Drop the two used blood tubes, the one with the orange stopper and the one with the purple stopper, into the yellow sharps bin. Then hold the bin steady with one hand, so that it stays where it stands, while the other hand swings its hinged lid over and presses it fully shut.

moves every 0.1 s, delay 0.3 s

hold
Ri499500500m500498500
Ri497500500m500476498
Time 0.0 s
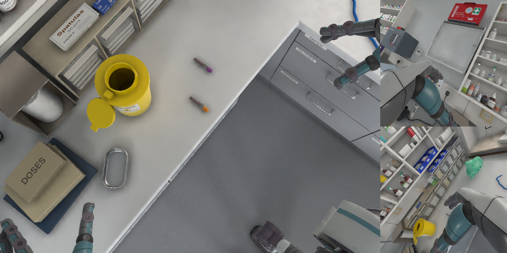C577 R575668327410542486503537593119t521486652i530630654m506630655e714702281 L432667244463532587588541523119t521513652i530370654m506370654e421730129

Ri494500500m501446482
Ri493500499m502433454
Rm502452449
Rm502479463
hold
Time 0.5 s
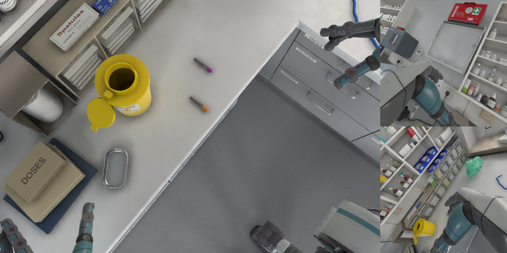C577 R575668327410542486503537593102t521486652i525629653m506588645e714702281 L432667244463532587588541523119t521513652i530370654m506370654e421730129

Rm501498492
Ri499499500m500500494
R498502501498501500500t500503501i499496500
R494505501495502500500t500507501i500493500
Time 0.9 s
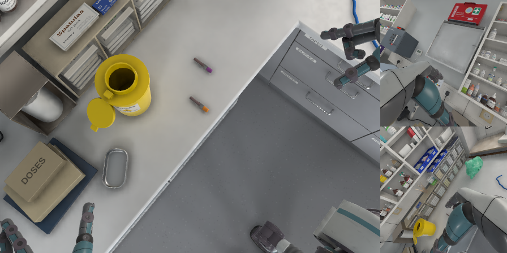C577 R575668327410542487503537593083t521486652i522625654m508554598e714702281 L432667244463532587588541523119t521513652i530370654m506370654e421730129

R489510502490504500500t500510501i500493499
R484515504486506500500t500511501i500493499
R481517505483508499500t500510500i500493499
R481518504482508499500t500510500i500492500
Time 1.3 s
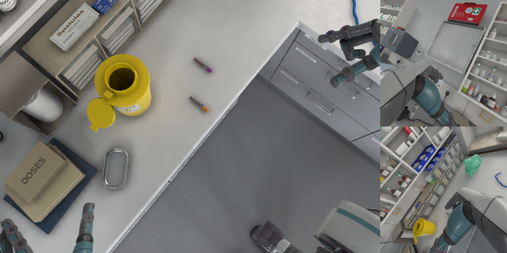C577 R574669327410542486505541591074t522491653i521617656m508554593e713701282 L432667244463532587588541523119t521513652i530370654m506370654e421730129

R481519504482508500500t500511500i500490496
R481519504482509500500t500509498i501490490
R481518504482509500500t500510493i502490485
R481519504482509500500t502510487i503491485
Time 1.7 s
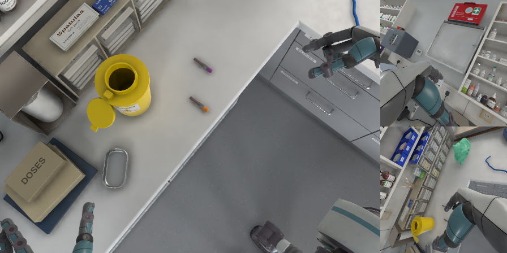C577 R566676329409539486515562577056t522505653i522607655m508555593e709694287 L432667244463532587588541523119t521513652i530370654m506370654e421730130

R481519504482509500500t502511482i502491490
R482519503482509500500i502491496
R482520503482509500500t500507492i500497499
R482520503483509501500t500504498i500496500
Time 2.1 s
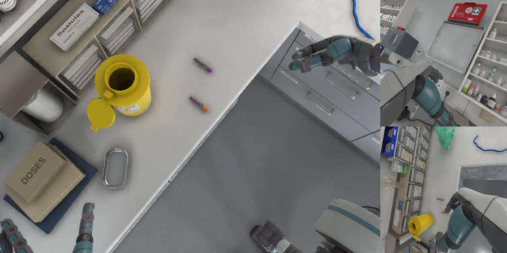C577 R558684330407535489523580556034t523519644i524593637m508555593e704690294 L432667244463532587588541523119t521513652i530370654m506370654e421730130

R482520503483509501500i500498500
R483519502483510501500
R483520502483510501500t500503500e488495512
R483519502483510501500t500501500i500499500
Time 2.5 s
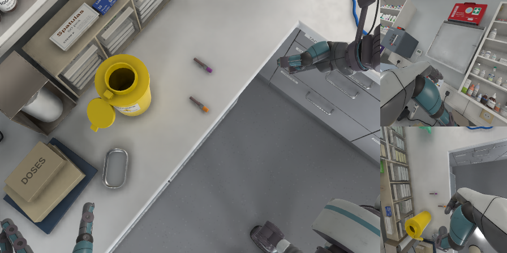C577 R550692332405531492528591530023t524527633i525586635m508555593e698687301 L432667244463532587588541523119t521513652i530370654m506370654e421730130

R484520502483510501500t501504499i501496499m500500498
R484520502483511501500t500501500i500501500m500499500
R484521502483511501500t500502500i500499500m500500501
R484521501484511501500t500501500i500502500m500500501
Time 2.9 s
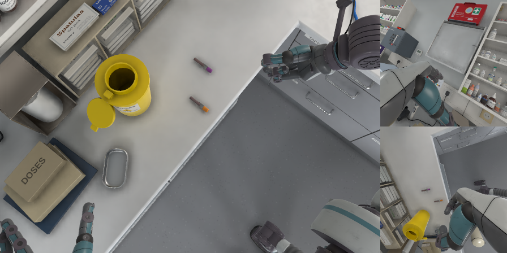C577 R542700333404529499529596502020t524529633i525584635m508554593e693686307 L432667244463532587588541523119t521513652i530370654m506370654e421730130

R484521501484511501500i500501500
R485521500484511501500
R485521501484512501500
R486521501484512501500
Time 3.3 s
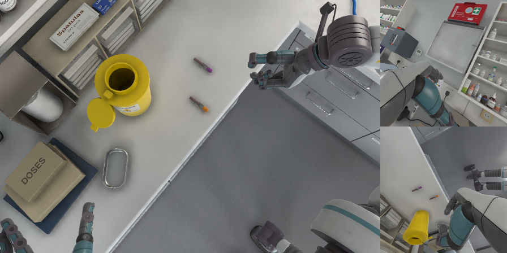C577 R535709334404528508525593474017t524531633i526584635m508554593e688686312 L432667244463532587588541523119t521513652i530370654m506370654e421730130

R486521500485512502500
R486521500485513502500e492495505
R487521499485513501500e491492504
R487521499485513501500e491493505
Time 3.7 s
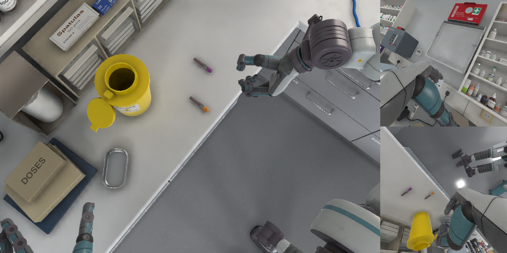C577 R529718335406530517517584449018t524531633i526585635m508554593e683686317 L432667244463532587588541523119t521513652i530370654m506370654e421730130

R487522499486514501500e490495506
R488522499486514501500e489492505
R489522499486514501500
R488521499486514501500
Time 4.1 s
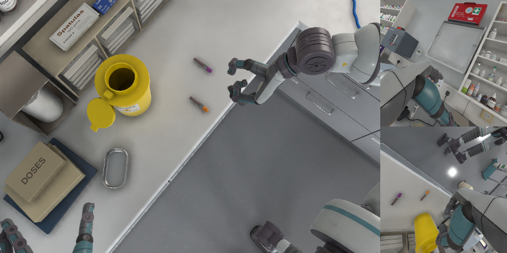C577 R523727335410533529504571430018t524531633i526585635m508554593e680683319 L432667244463532587588541523119t521513652i530370654m506370654e421730130

R488521499486514501500
R488522499486514501500
R488522499487514500500
R488522499487514500500
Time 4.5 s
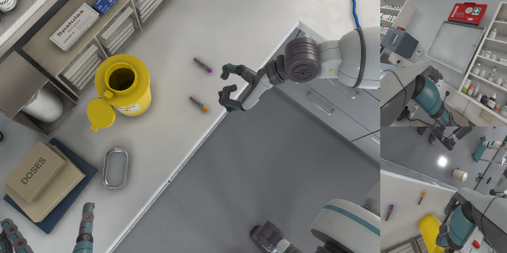C577 R518737336417539540487555418018t524531633i526585635m508554593e674679321 L432667244463532587588541523119t521513652i530370654m506370654e421730130

R488522500486514501500
R489524500486514502500
R489525501486514502500
R489527501486513501500
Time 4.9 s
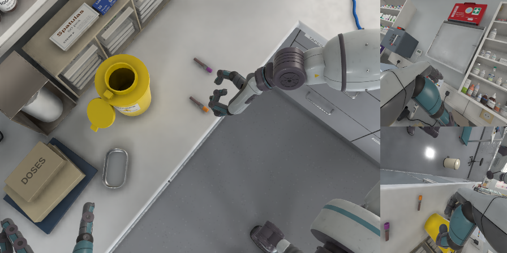C577 R513747336426548547469538413018t524531633i526585635m508554593e666671323 L432667244463532587588541523119t521513652i530370654m506370654e421730130

R490530502486513501500
R490533502486513502500
R492534502487512502500
R494535502488510502500
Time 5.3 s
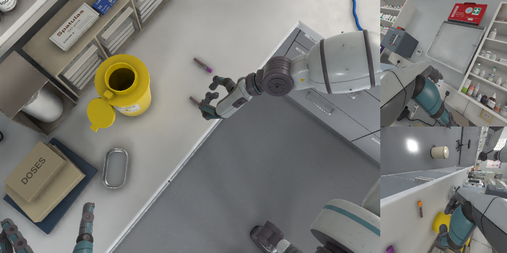C577 R509758336435557551451519415018t524531633i526585635m508554593e656667327 L432667244463532587588541523119t521513652i530370654m506370654e421730130

R496530502490508503500
R497525502492506503500
R499516501495503502500
R500507500
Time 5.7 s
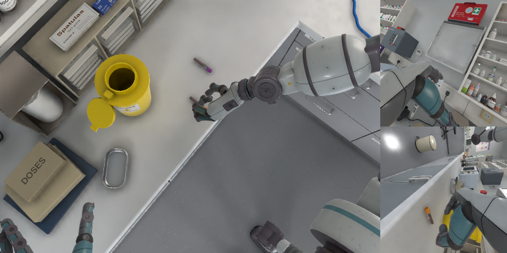C577 R506773337442565549437502423018t524531633i526585635m508554593e648672333 L432667244463532587588541523119t521513652i530370654m506370654e421730130

R500501500500500500500
hold
hold
R500501500
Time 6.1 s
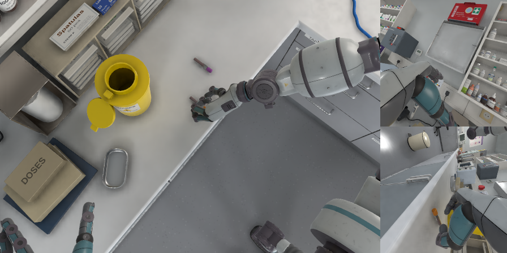C577 R505779337443567548433496425018t524531633i526585635m508554593e648681337 L432667244463532587588541523119t521513652i530370654m506370654e421730130

R500503500
R499505499
R499506499
R499506500
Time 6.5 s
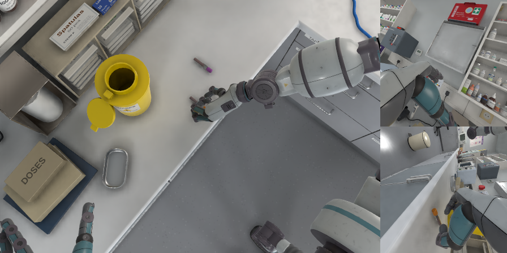C577 R505779337443567548433496425018t524531633i526585635m508554593e648681337 L432667244463532587588541523119t521513652i530370654m506370654e421730130

R500506500
R500505500
R500505500
R500506500
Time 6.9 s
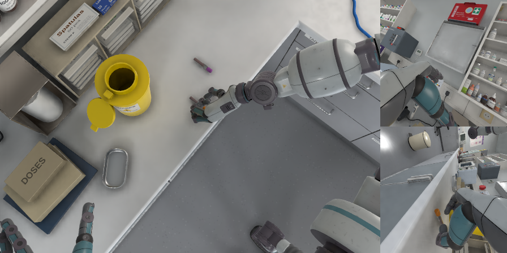C577 R505781337443567548433497425018t524531633i526585635m508554593e647682338 L432667244463532587588541523119t521513652i530370654m506370654e421730130

R500506500
R500505500
R500505500
R500506500
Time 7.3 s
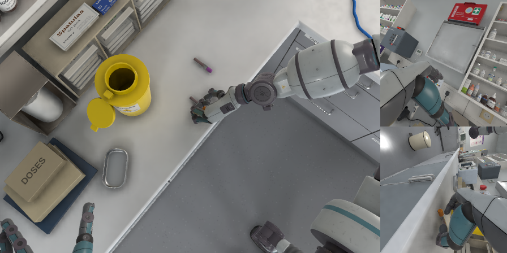C577 R505784337443567548433496426018t524531633i526585635m508554593e646684339 L432667244463532587588541523119t521513652i530370654m506370654e421730130

R500506500
R500499500t501500501
hold
hold
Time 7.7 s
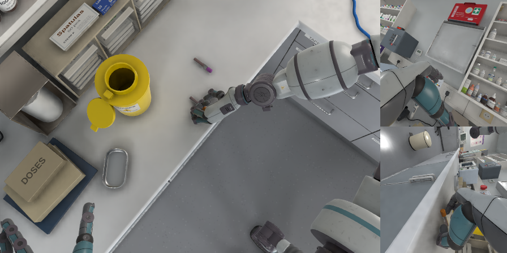C577 R505785337443566548433496426017t523532632i526585635m508554593e646685339 L432667244463532587588541523119t521513652i530370654m506370654e421730130

hold
hold
hold
R500502500t500503500i500497500
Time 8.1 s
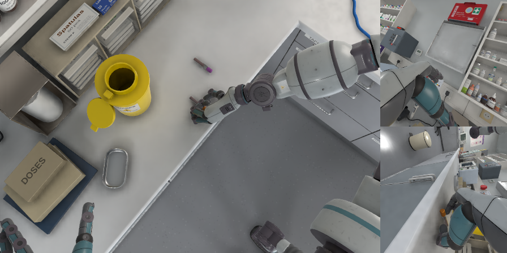C577 R505785337443567548433496425017t524532633i526585635m508554593e646685339 L432667244463532587588541523119t521513652i530370654m506370654e421730130

R500504500t500505500i500496500
R500504500i501495500
Ri500496500
Ri500495500
Rt501502500
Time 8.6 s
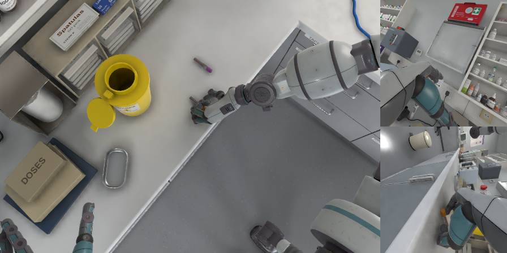C577 R505785337443567548433497425015t523533633i526583635m508554593e646685339 L432667244463532587588541523119t521513652i530370654m506370654e421730130

Rt501502500i500495500
Rt501502500i501495500
Rt501502500
Rt501502500i501495500
Rt501503500i501495500
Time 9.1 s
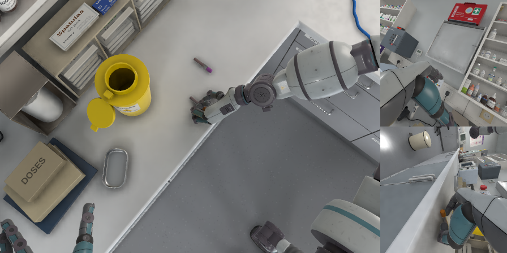C577 R505785337443567548433496426008t523538633i526579635m508554593e646686339 L432667244463532587588541523119t521513652i530370654m506370654e421730130

hold
Rt500503500i500495500
Rt500503500i501495500
Rt500503500i501495500
Rt500503500i501494500
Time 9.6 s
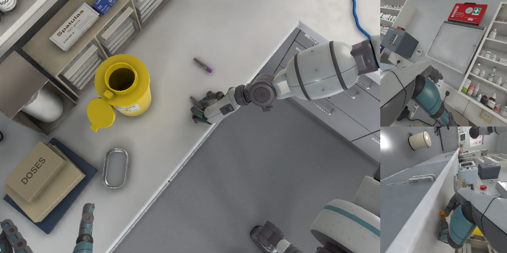C577 R505785337443567548433496426004t524541633i526576636m508554593e646686339 L432667244463532587588541523119t521513652i530370654m506370654e421730130

Rt500503500
Rt500499500i500499500
Rt501502498i501497498m500500499
Rt501505497i501494497m500499496
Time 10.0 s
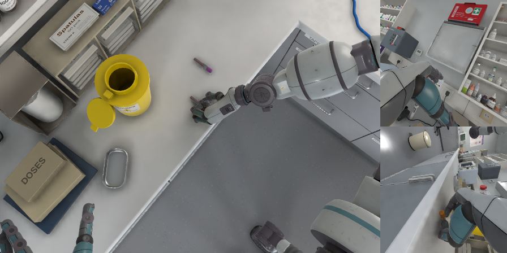C577 R505785337443567548433496426000t524544633i527574636m508554593e646686339 L432667244463532587588541523119t521513652i530370654m506370654e421730130

R501504502t501506497i502492496
R501499501t500504499i501494498m500500496
R500493501t500503499m500500496
R498483501499500500500t500502499i500496499m500500496
